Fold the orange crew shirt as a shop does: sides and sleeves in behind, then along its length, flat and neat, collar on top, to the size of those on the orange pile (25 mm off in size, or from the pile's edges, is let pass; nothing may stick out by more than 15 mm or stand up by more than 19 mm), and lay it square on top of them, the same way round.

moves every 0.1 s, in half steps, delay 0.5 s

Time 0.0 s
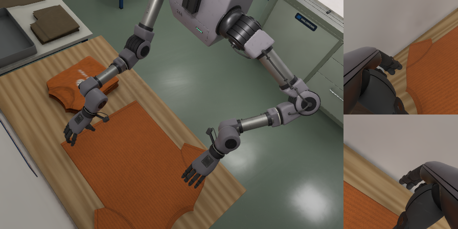C557 R439794397500600500425500434096t515488623i526605624m505606625r484606622l460602603e494729485 L566767354500600500575500566096t515512623i526395624m505394625r484394622l460398603e655690399

hold
B497504500
B489513500
B480525500
B471535500
B466541500
B464543500
B467540501
B472533501
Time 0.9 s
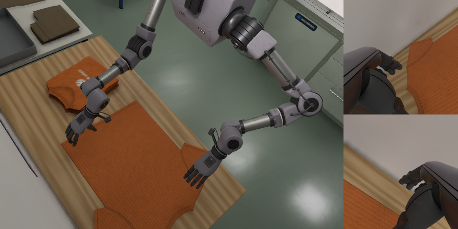C557 R445794396500600500425500434096t515488623i526605624m505606625r484606622l460602603e500729484 L573767353500600500575500566096t515512623i526395624m505394625r484394622l460398603e662690398

B480524500
B491511500
hold
hold
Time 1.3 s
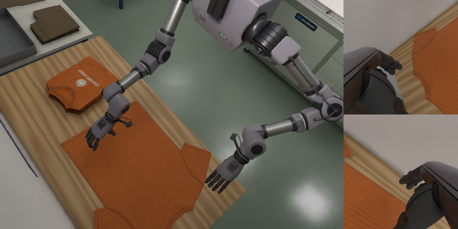C557 R469795392500600500425500434096t515488623i526605624m505606625r484606622l460602603e524729480 L596767349500600500575500566096t515512623i526395624m505394625r484394622l460398603e685690394

hold
hold
hold
hold
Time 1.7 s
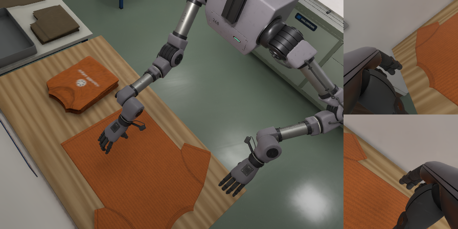C557 R478794391500600500425500434096t515488623i526605624m505606625r484606622l460602603e532729479 L605767347500600500575500566096t515512623i526395624m505394625r484394622l460398603e694690393

R498500500
R494500502498502504500
R486500506496506508500
R480502510494510512500
R470498512492514516500
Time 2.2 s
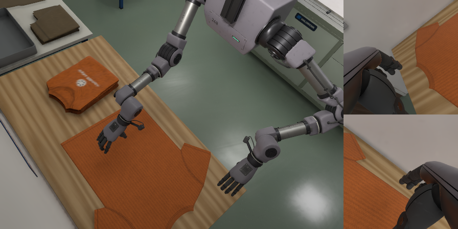C557 R477794391500600500425500434096t515488623i526605624m505606625r484606622l460602603e532729479 L604767348500600500575500566096t515512623i526395624m505394625r484394622l460398603e694690393

R464496516490516520500
R458492521486516526500
R456488523482516530500
R454480525478514532500
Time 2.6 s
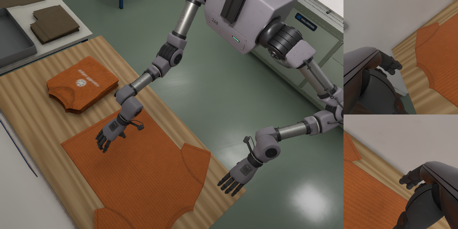C557 R474794392494600497423494437096t515488623i526605624m505606625r484606622l460602603e533730480 L604767348500600500575500566096t515512623i526395624m505394625r484394622l460398603e694690393

R458472527476510534500
R464466528474506536500
R472460526472502536500
R482454524470494536500
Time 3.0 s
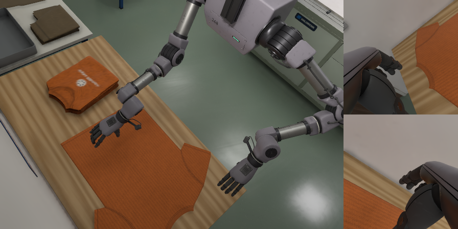C557 R466793395479597490419477447096t515488623i526605624m505606625r484606622l460602603e535732483 L604767348500600500575500566096t515512623i526395624m505394625r484394622l460398603e694690393

R496454524472486534500
R510456526474478530500
R524460526478472524500
R538468528484466518500e541514542
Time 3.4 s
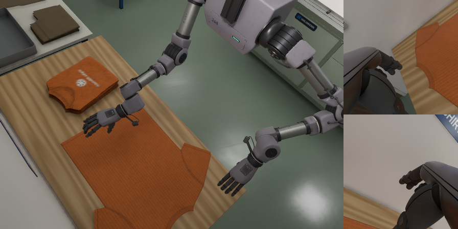C557 R456784401451583473427444461096t515488623i526605624m505606625r484606622l460602603e542737491 L604767348500600500575500566096t515512623i526395624m505394625r484394622l460398603e694690393

R550480531492462512500e545512541
R558492535500462504500
R561504543508462496500
R561516551516466488500
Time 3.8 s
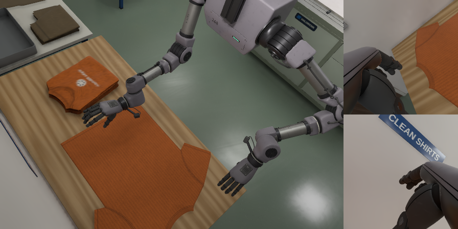C557 R457774405441563450448423464096t515488623i526605624m505606625r484606622l460602603e549741499 L604767348500600500575500566096t515512623i526395624m505394625r484394622l460398603e694690393

R557528561524472484500
R553534569530480480500
R545534579534488476500
R541534590538496472500
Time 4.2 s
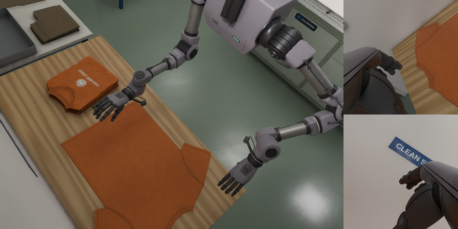C557 R470772412456561434463421451096t515488623i526605624m505606625r484606622l460602603e558743509 L604767348500600500575500566096t515512623i526395624m505394625r484394622l460398603e694690393

R533530596540504474500
R525524596538510476500
R521518596536516478500
R515512592534520482500
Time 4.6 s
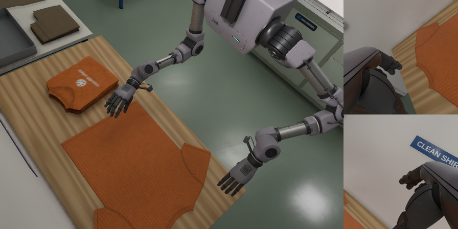C557 R481779425474577441463436433096t515488623i526605624m505606625r484606622l460602603e564744516 L604767348500600500575500566096t515512623i526395624m505394625r484394622l460398603e694690393

R513506586532524484500
R509500580528524488500
R509496570524522490500
R507494558520520492500
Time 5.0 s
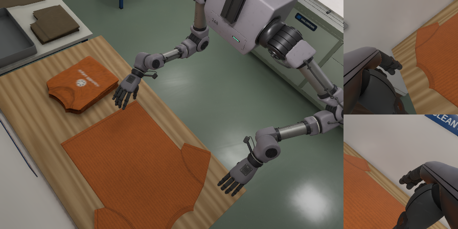C557 R488785448490594467450466420096t515488623i526605624m505606625r484606622l460602603e572743525 L604767348500600500575500566096t515512623i526395624m505394625r484394622l460398603e694690393

R505494544516516496500
R502496532510512498500
R500496518506508498500
R500498508
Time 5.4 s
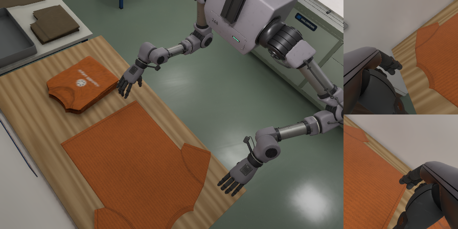C557 R492786469498600491432492427096t515488623i526605624m505606625r484606622l460602603e578741532 L604767348500600500575500566096t515512623i526395624m505394625r484394622l460398603e694690393

R500500500
hold
hold
hold
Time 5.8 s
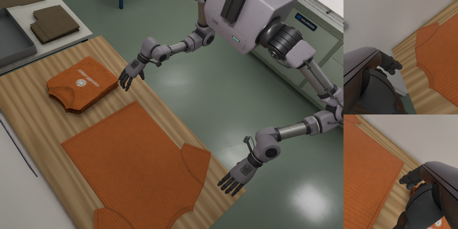C557 R492785477500600499425500434096t515488623i526605624m505606625r484606622l460602603e579740534 L605767348500600500575500566096t515512623i526395624m505394625r484394622l460398603e694690393

hold
Rt500502501i500498501m500497500r500497500l500498501 L498504514t500498501i500502501m500503500r500503500l500502501
Rt500506501i499494501m500494500r501494500l501496502 L496508530t500494501i499506501m500506500r501506500l501504502
Rt500509501i499491501m500491500r501491500l501494503 L497514542t500491501i499509501m500509500r501509500l501507503
Rt500510501i499490500m500490500r501490500l501493503 L497514544t500490501i499510500m500510500r501510500l501506503
Rt500510500i499490500m500489500r501489500l501494503 L495516550t500490500i499510500m500511500r501511500l501505502
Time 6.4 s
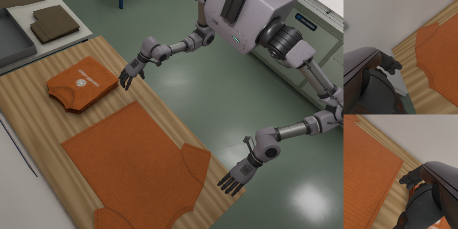C557 R492785477500600500425500434096t515488623i526605624m505606625r484606622l460602603e579740534 L604767348500600500575500566096t515512623i526395624m505394625r484394622l460398603e694690393

Rt500511500i499490500m500489500r501489500l501494503 L495516554t500489500i499510500m500511500r501511500l501505502
Rt500511500i499490500m500489500r501489500l501493502 L495518558t500489500i499510500m500511500r501511500l501507502
Rt500511500i499490500m500489500r501490500l502491502 L495520560t500489500i499510500m500511500r501510500l502508502
Rt500511500i500496500m500498500r500495500l502492501 L493520564t500490500i500504500m500502500r500505500l502509501
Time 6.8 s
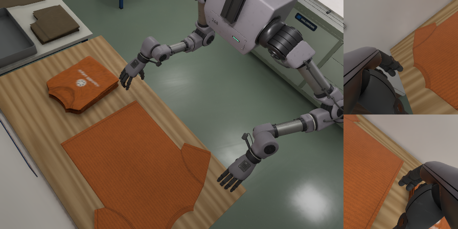C557 R492785477500600500425500434088t515495624i525597626m505599625r485599622l461597606e579740534 L604769354500600500575500566088t515504624i525403626m505401625r485401622l461403606e695700404

Rt500499500i500500499m500499500r500499500l500499500 L493520564t500501500i500500499m500501500r500501500l501503501
Rt500499500i500498500m500498500r500499500l500498500 L495520564t500501500i500502500m500502500r500502500l501503500
Rt500504500i500497500m500498500l501497500 L495520564t500496500i500503500m500502500l501503500
Rt501520497i499490499m500495499r500498500 L493520564t501480497i499510499m500505499
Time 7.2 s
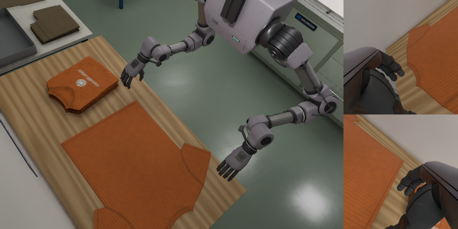C557 R493785477500600500425500434061t515508625i524584626m505585625r486585622l463588609e580740534 L603773366500600500575500566061t515492625i524416626m505415625r486415622l463411609e692715424

R498500500t500501500i500499500m500499500l500499500 L493520562t500499500i500501500m500501500l500500499
Rm500499500l500499500 L495520560l500501500
R500500500500500502500 L495518554
L495516550l500501500
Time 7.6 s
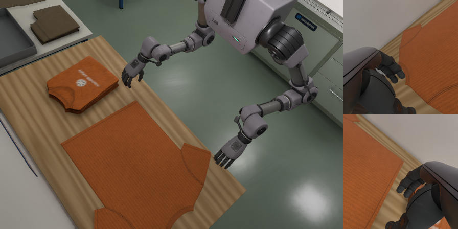C557 R492785477500600500425500434054t515512625i524581625m505581625r486581622l464583610e580740534 L601777380500600500575500566054t515488625i524419625m505419625r486419622l464417610e683724448

L497516548
L497514542
L496510532
L498506518
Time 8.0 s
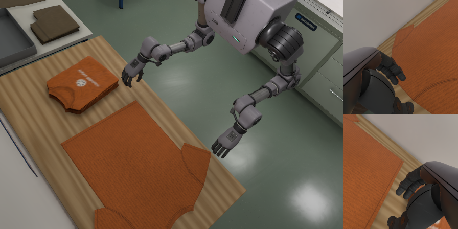C557 R492785477500600500425500434047t515517624i523578625m505579625r486580622l465580610e580740534 L600782394500600500575500566047t515484624i523422625m505421625r486421622l465420609e672726471

hold
hold
hold
hold
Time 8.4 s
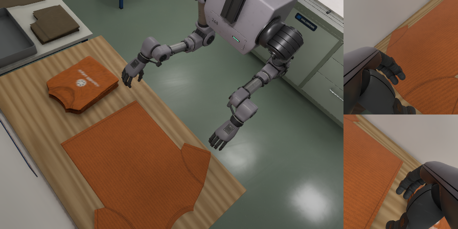C557 R492785477499600500425499434050t515514625i523579625m505579625r486580622l465580610e580740534 L599785404500600500575500566050t515486625i523421625m505421625r486421622l465420609e663724484

R500506500e498508498 L500506500e502506500
R500516500e498518498 L500518500e502516500
R500528500e498530498 L500530500e502530500
R500540500e498540498 L500540500e502538500
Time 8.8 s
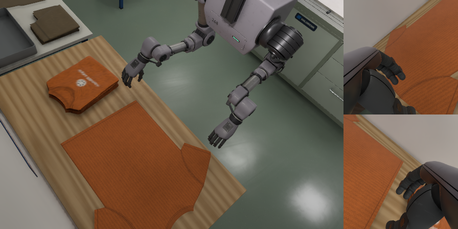C557 R492785477499600500425499434050t515514625i523579625m505579625r486580622l465580610e580740534 L599785405500600500575500566050t515486625i523421625m505421625r486421622l465420609e662723485

R500550500e498542500 L500548500e502542498
R500552500e498542500 L500552500e502542498
R500546500e498542500 L500546500e500542500
R500540500e500542498 L500540500e500540500
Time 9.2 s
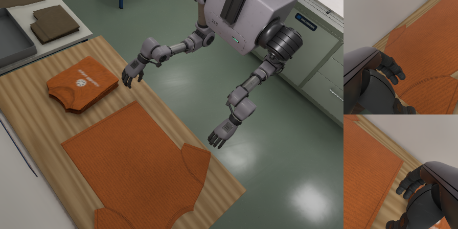C557 R492788477499600500425500434050t515514625i523579625m505579625r486580622l465580610e580744534 L599788405500600500575500566050t515486625i523421625m505421625r486421622l465420609e662727485

R500540500e500540498 L500538500e500540500
R500542500e500542500 L500542500e500540500
R500542500e500542500 L500542500e500542500
R500540500e500542498 L500540500e500542500
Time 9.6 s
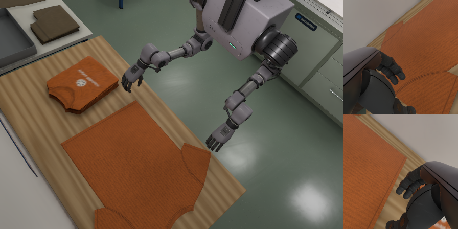C557 R492799477499600500425500434050t515514625i523579625m505579625r486580622l465580610e580753534 L599799405500600500575500566050t515486625i523421625m505420625r486421622l465420609e662736485

R500540500e500544498 L500540500e500542500
R500542500e500542498 L500542500e500542500
R500542500e498542500 L500542500e500540500
R500542500e500542500 L500542500e500542500
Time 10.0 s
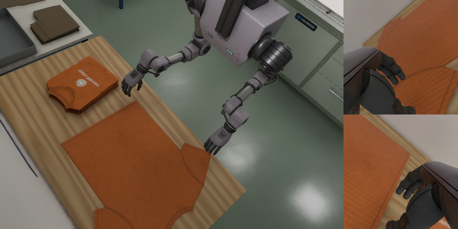C557 R492806477499600500425499434050t515514625i523579625m505579625r486580622l465580610e580760534 L599807405500600500575500566050t515486625i523421625m505420625r486421622l465420609e662743485

R500540500e500542498 L500540500e500542500
R500536500e500540498 L500536500e500540502
R500530500e500542498 L500530500e500538502
R500516500e500528498 L500516500e500526502
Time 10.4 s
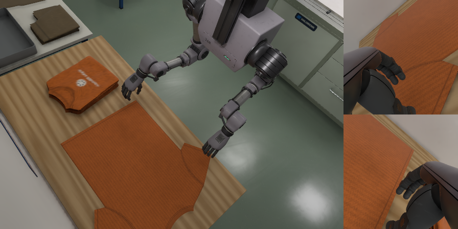C557 R492817477499600500425499434050t515514625i523579625m505579625r486580622l465580610e580771534 L599817405500600500575500566050t515486625i523421625m505420625r486421622l465420609e663754485

R500506500
hold
hold
hold
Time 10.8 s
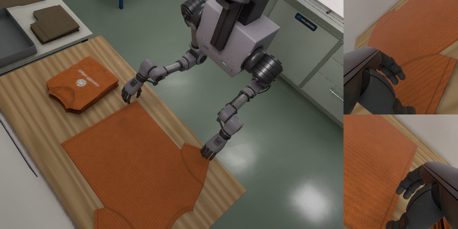C557 R492825477499600500425499434050t515514625i523579625m505579625r486580622l465580610e580780534 L599825405500600500575500566050t515486625i523421625m505421625r486421622l465420609e662763485

hold
R500508500 L500508498
R500516502 L500516498
R502520502 L502520498498500502500
